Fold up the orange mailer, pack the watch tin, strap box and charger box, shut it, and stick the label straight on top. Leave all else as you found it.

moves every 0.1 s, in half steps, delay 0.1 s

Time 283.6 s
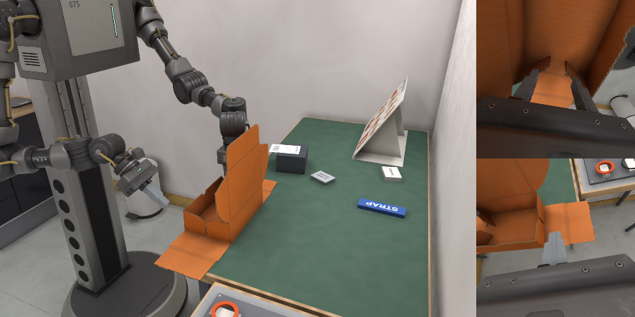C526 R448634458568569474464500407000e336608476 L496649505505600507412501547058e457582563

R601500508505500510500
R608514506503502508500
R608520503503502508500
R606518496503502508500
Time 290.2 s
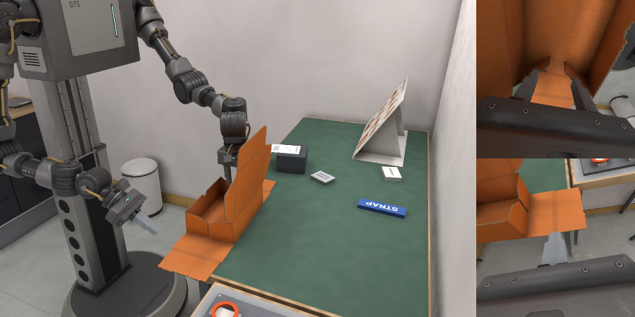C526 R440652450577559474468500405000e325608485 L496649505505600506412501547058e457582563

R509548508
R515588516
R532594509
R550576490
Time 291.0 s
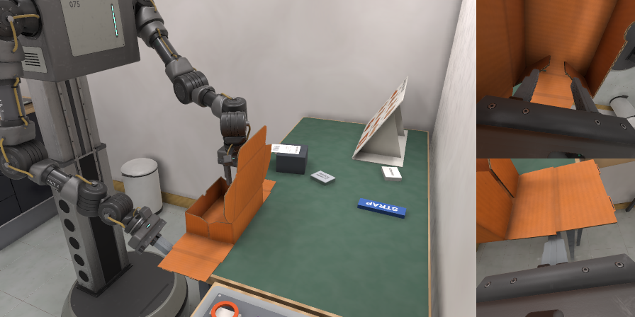C526 R452674449577558474468500405000e342610485 L496649505505600506412501547058e457582563

R508460506
R513444516
R521442531
R529452546
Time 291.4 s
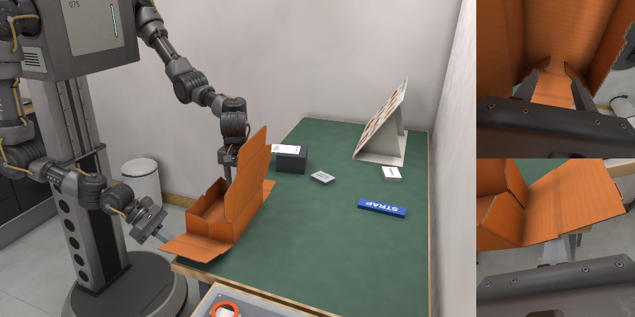C526 R453665451576559474467500405000e341610486 L496649505505600506412501547058e457582563

R535468554
R534484553
R525496535
hold
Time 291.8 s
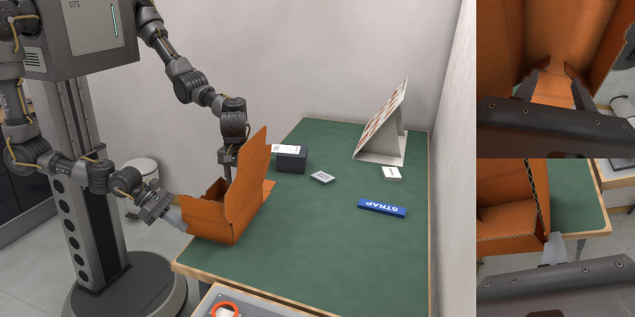C526 R458658461577559474467500406000e342611492 L496649505505600506412501547058e457582563

hold
hold
R504470495502510504500
R500438487508518506510
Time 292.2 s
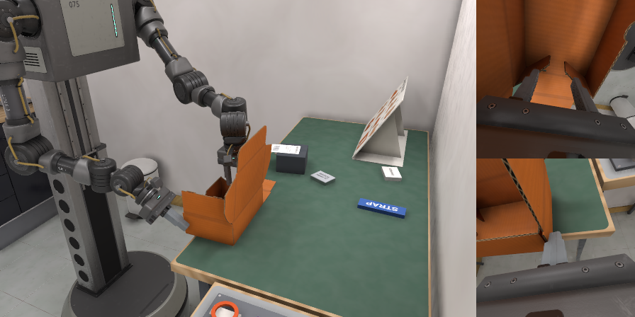C526 R458658461576559473466500406000e343611494 L496649505505600506412501547058e457582563

R502428486525512505507
R506438484541502501500e504500456
R510444479548496499504e508496417
R510450477548496499500e521490399
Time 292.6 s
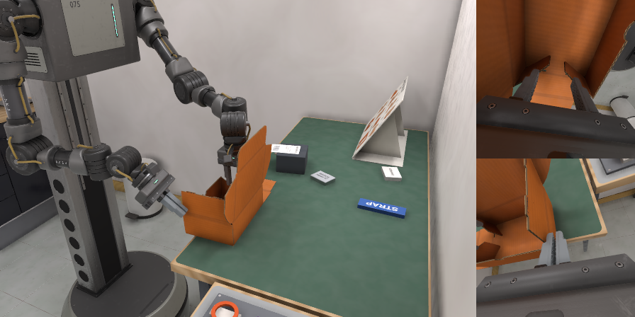C526 R458643459573566480460518410004e344611493 L496649505505600506412501547058e457582563

R510456479547494501508e533484394
R526468475542492507500e561476395
R548482465531490513507e593466403
R569494456523490517500
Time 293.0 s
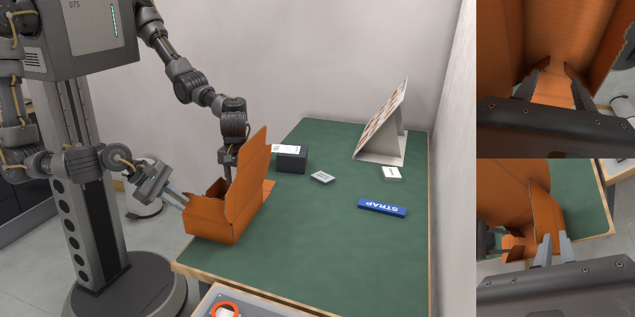C526 R461634455572570504463543418020e351608472 L496649505505600506412501547058e457582563

R578502451517488520514
R578508467513488519500
R571512487508492515519
R556524514508496509500
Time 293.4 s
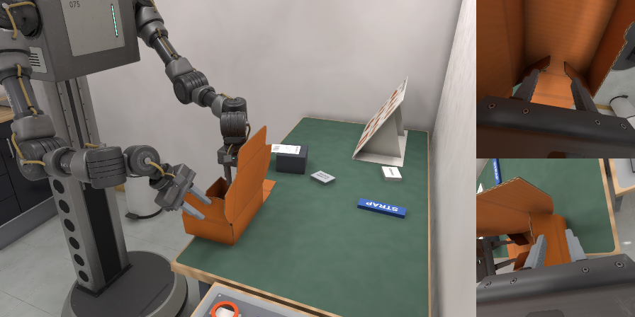C526 R475634447562577517463547420042e374598457 L496649505505600506412501547058e457582563

R544534532507498504510
R531544540508498499500
R527548539507500498500
R522548529496500502500
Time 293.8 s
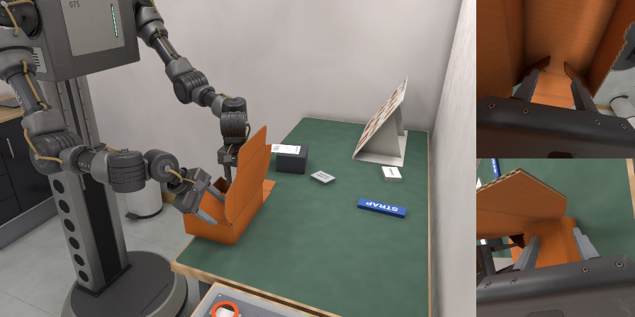C526 R482639453560577522464551422059e383595458 L496649505505600506412501547058e457582563

R517542523482500508500
R512538513470500514500
R509538508460502519492
R506540502456502520500
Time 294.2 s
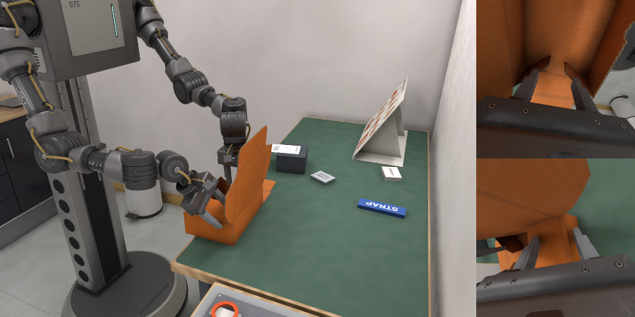C526 R485648459556582511462537416059e384596463 L496649505505600506412502547058e457582563

R504542498456500518483
R501546493461500514500
R501550496471500512490
R499546492481500507488
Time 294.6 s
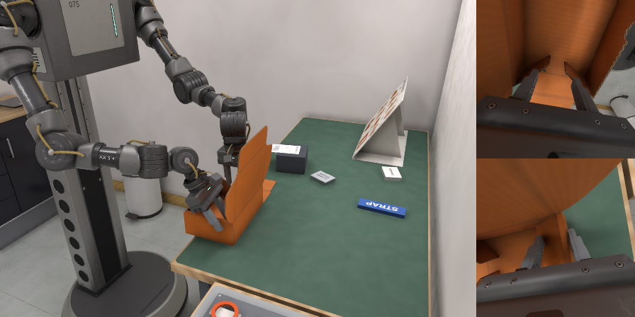C526 R485654457547587484458506410038e384596462 L496649505505600506412502547059e457582563

R499542492492498503480
R501532490
R503524497501500498490
R504516495501500498483
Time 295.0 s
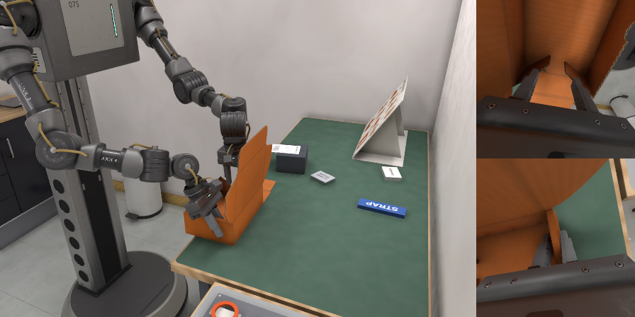C526 R484659455545587479458500409014e385595461 L496649505505600506412502547059e457582563

R504510495
R505506497502500501500
R505502497
hold
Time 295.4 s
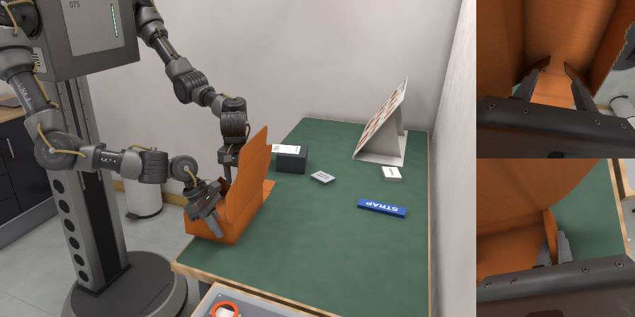C526 R483659454546586479458500409009e384595460 L496649505505600506412501547059e457582563

hold
R507512498502500501507
R507524498 L496528505
R506536500 L495492503
R504546498 L496456507497494503497
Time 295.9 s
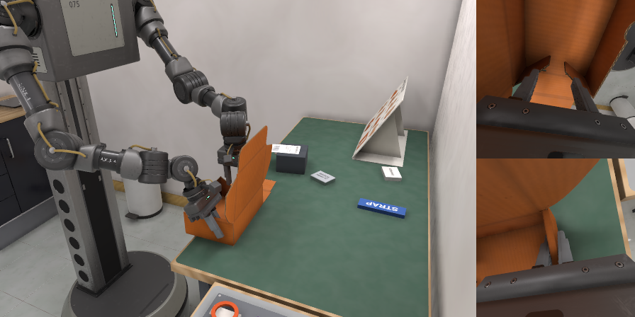C526 R484660454546586479458500409009e384595460 L496649505505600506412502547059e457582563

R501544498 L506448524480466493497
R496550499 L514466549462436486500
R497550497 L518490568452418482497
L524500573449412483500
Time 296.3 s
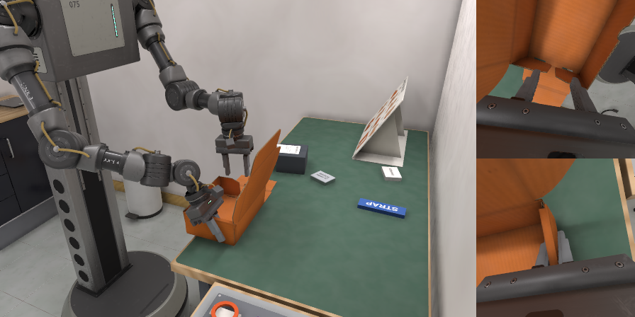C526 R484663454545587479458500409009e387594462 L495641508507600497406508532055e447592569

R498546499 L517510570447414481497
L505514562449418480500e487542697
L488520551453434484497e522512705
L480526538458454488500e539486676
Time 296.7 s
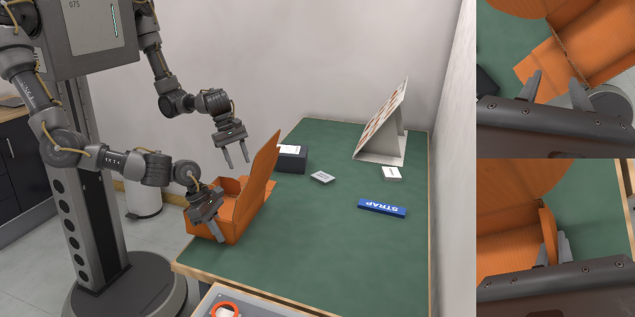C526 R484663454544587480458500409009e387594462 L498640524530591473408521468049e436606600

L477530530462466489497e545470636
L475532529465468489500
L471534533465468489497e475496557
L468538538464466487500e416522528
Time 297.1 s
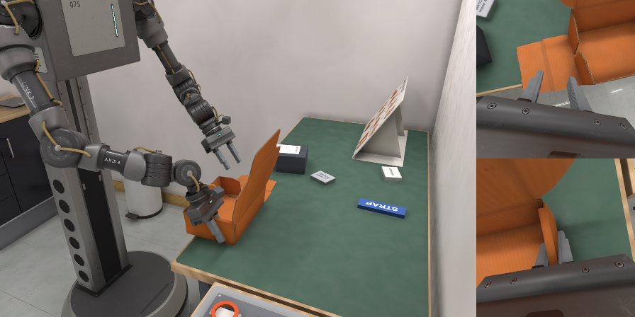C526 R484663454544588479458500409009e387594462 L492645533550577461427515434043e444602629

L466540542463462484497e395530515
L477530533474470488500e420520505
L494514513490486494497
hold
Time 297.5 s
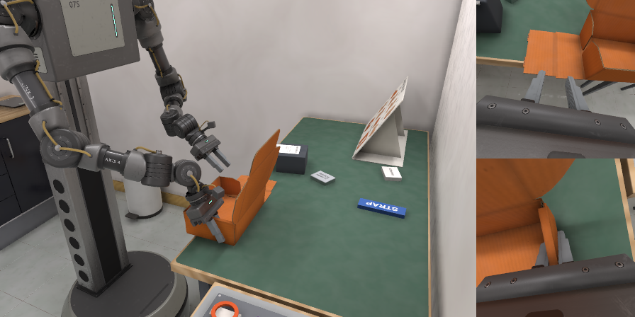C526 R484663454543588480458500409009e387594462 L484652542568560458447501415037e427606634

L507506495500500500497
L507506495
L507506495502500501497
L507504495
